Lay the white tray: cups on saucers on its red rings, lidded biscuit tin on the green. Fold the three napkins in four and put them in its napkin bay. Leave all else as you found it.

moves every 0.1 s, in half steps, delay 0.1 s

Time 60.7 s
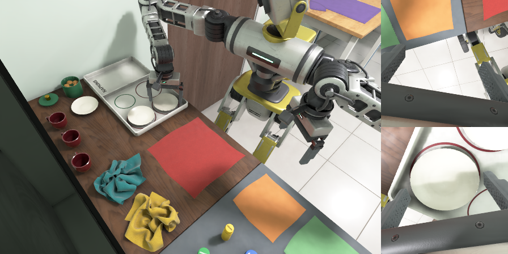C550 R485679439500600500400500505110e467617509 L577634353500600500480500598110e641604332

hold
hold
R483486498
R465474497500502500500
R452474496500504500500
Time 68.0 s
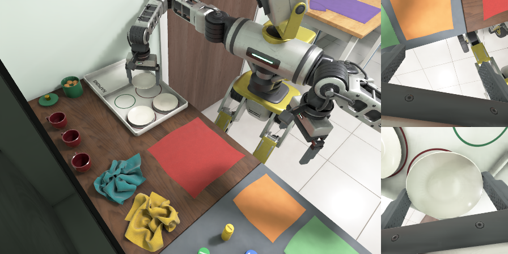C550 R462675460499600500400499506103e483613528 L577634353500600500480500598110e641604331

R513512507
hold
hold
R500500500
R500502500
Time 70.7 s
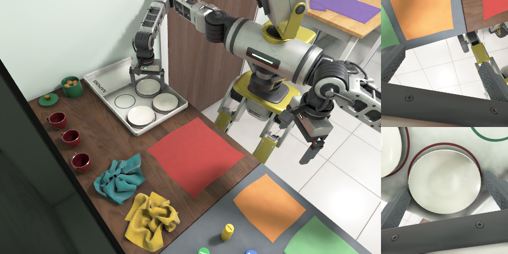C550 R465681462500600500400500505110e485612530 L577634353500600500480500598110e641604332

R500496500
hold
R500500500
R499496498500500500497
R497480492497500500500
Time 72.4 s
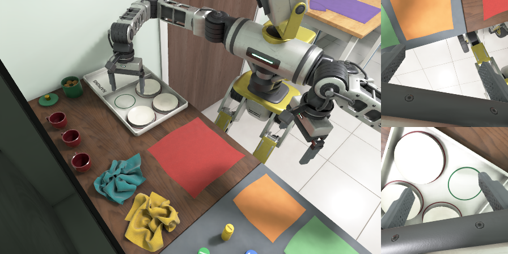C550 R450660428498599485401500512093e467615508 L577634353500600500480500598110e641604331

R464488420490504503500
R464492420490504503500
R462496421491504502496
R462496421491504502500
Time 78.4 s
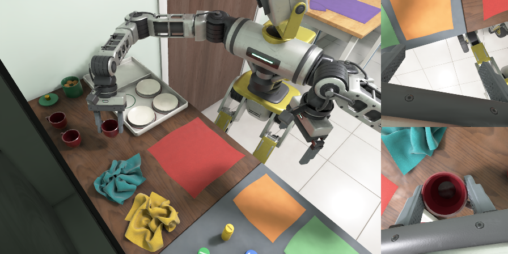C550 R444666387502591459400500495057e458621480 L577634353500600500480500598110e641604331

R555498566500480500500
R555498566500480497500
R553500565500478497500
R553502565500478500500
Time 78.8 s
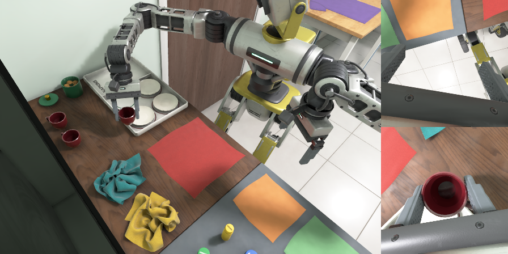C550 R456665401508591460402500480057e461619495 L577634353500600500480500598110e641604331

R554504564500480500500
R553506563502482499500
R549506561502482499500
R548506559500482500500
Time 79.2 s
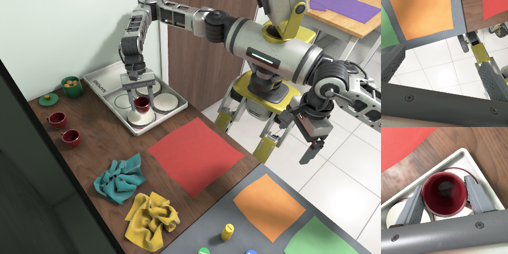C550 R467666416514591462406500466057e467617509 L577634353500600500480500598110e641604331

R548510556500482500500
R546512553500482500500
R542514548502484499500
R538514544502486499500
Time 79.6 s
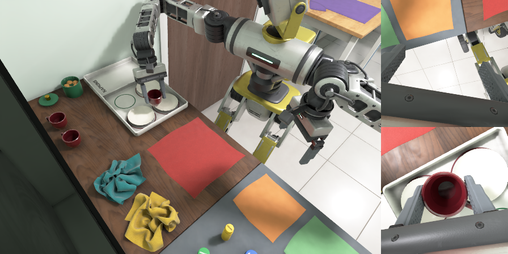C550 R478668428518591464412499453057e475613520 L577634353500600500480500598110e641604331

R534518537500486500500e529494531
R530520533500488500500e526498528
R516512518
R505504506
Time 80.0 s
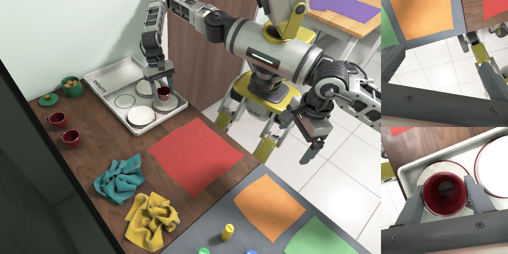C550 R485672437522591466417500445057e481612527 L577634353500600500480500598110e641604331

hold
hold
R500508500
R499516498
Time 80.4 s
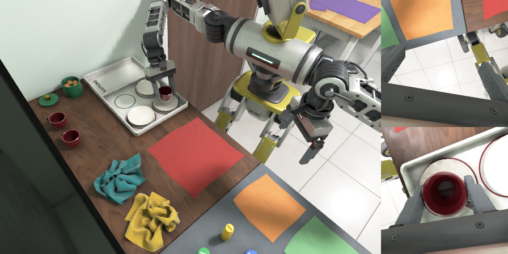C550 R486673438522591466417500444057e482611527 L577634353500600500480500598110e641604331

R500518500
R500516500
R500512500
hold
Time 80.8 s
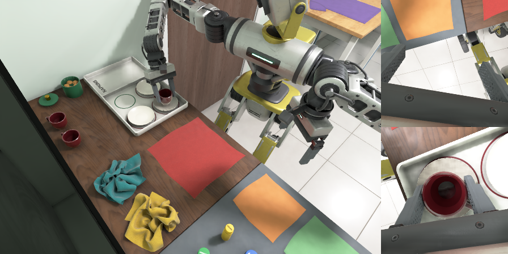C550 R486676438523591466417500444057e481611526 L577634353500600500480500598110e641604331

R498504501
R498504501
hold
hold
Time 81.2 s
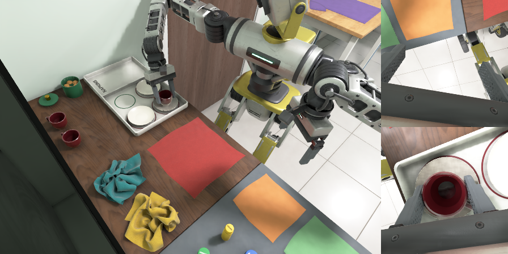C550 R486678438523591466417500444057e481611526 L577634353500600500480500598110e641604331

R500502500
R500504500500500500518
hold
hold
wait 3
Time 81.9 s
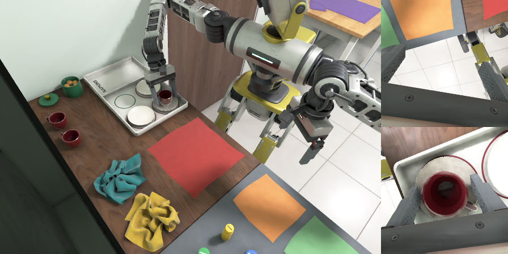C550 R486678438523591466417500444075e481611526 L577634353500600500480500598110e641604331

hold
hold
R495480506
R491460514
R489454516
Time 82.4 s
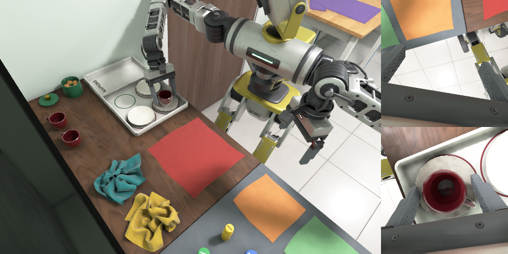C550 R485675439523591466417500444075e482611527 L577634353500600500480500598110e641604331

R487456513500502500500
R470462493500516500500
R452470474502530499500
R445480461502536499500
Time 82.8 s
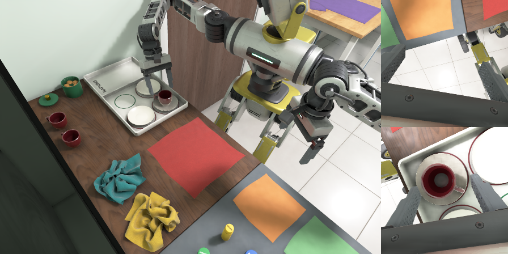C550 R480666439520591465413500451075e485610529 L577634353500600500480500598110e641604331

R443484458500538500500
R442488457500538500500
R442490457502538499500
R442492457502538499500
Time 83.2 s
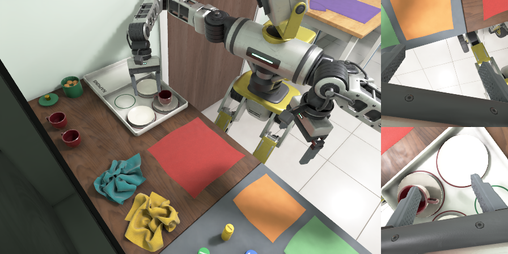C550 R467663430510592461402501478075e477612523 L577634353500600500480500598110e641604331

R442492457501538502500
R442494457501538502500
R443496458500538500500
R443496458500538500500
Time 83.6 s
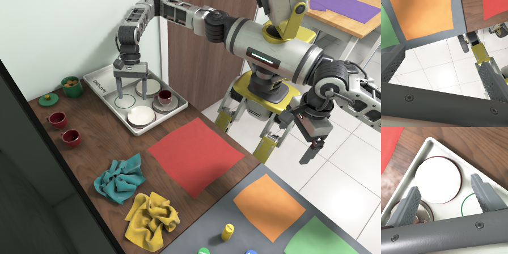C550 R455661420499592461400501507075e470615513 L577634353500600500480500598110e641604331

R440496458501536502500
R442496457501536502500
R443498458502538499500e474502447
R443500458502538499500
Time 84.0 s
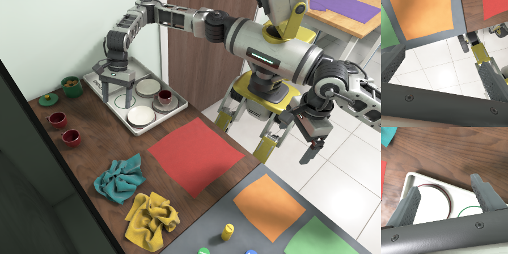C550 R442661410488592464406501534075e464618502 L577634353500600500480500598110e641604331

R441500459501538502500
R443504458501538502500
R443504458500538500500
R444504460500538500500
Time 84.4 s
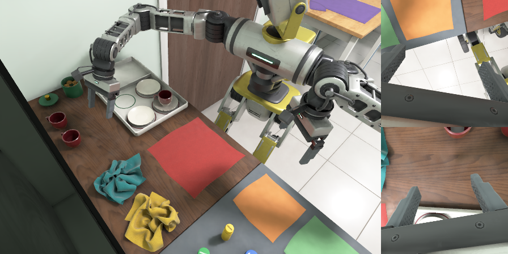C550 R429661401479593470420501560075e459619489 L577634353500600500480500598110e641604331

R444506460501538502500
R444510460501536502500
R445514461501536502500
R447524467501538502500
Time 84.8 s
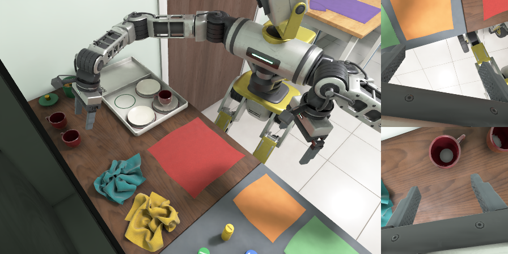C550 R417663392471593478440501580075e457620474 L577634353500600500480500598110e641604331

R455530471500536500500
R472522483500522500500
R491508494
hold
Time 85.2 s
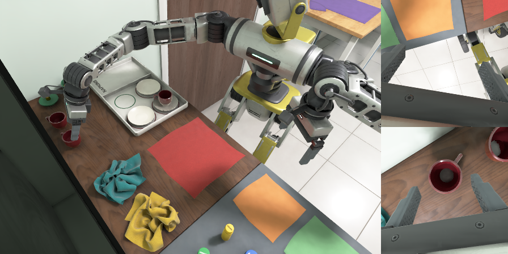C550 R409668387468593485458500591075e458621461 L577634353500600500480500598110e641604331

hold
R496510498
R492522496
R489530496
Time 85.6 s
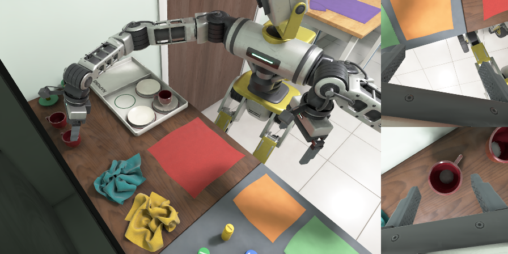C550 R409669387467593485458500591075e458622460 L577634353500600500480500598110e641604331

R489532496
R489534496
R488534494
R491530494e503504488
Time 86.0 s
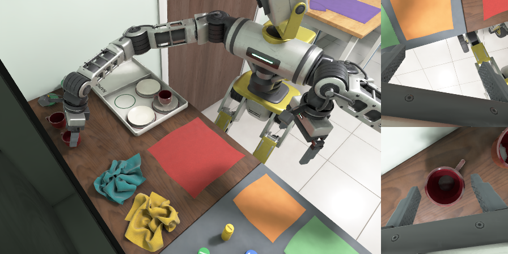C550 R406676386467593485458500591075e459624458 L577634353500600500480500598110e641604331

R492524496
R494512499
hold
hold
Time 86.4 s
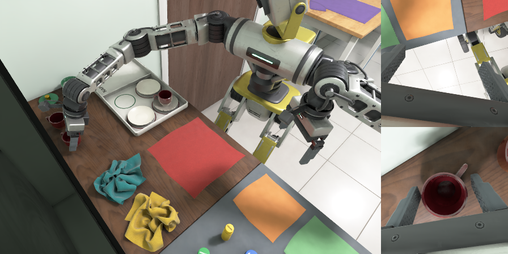C550 R405680385467593484458500591075e460625456 L577634353500600500480500598110e641604331

R502498499500500500496
R500500500
hold
R500500500500500500496
hold
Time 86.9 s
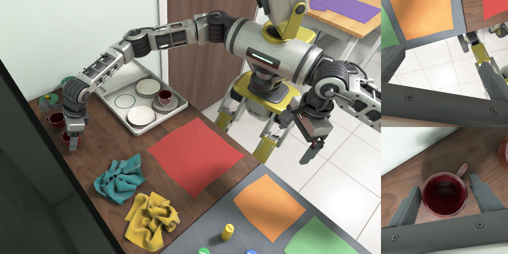C550 R405680385467593484458500591071e460626456 L577634353500600500480500598110e641604331

R500500500500500500496
hold
R500500500500500500496
hold
